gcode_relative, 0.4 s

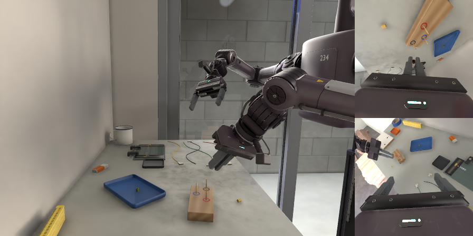R 462 -166 224, 36 66 -66, 73 -64 -24, 110. L 476 131 94, 44 -46 -77, 90 26 35, 8. Camera 614 761 330, -5 -98 -17, -100 5 1

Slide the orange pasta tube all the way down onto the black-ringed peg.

T2 G91 G1 X10.4 Y4.3 Z-11.9 A-7.0 B15.7 C24.1 S7.2
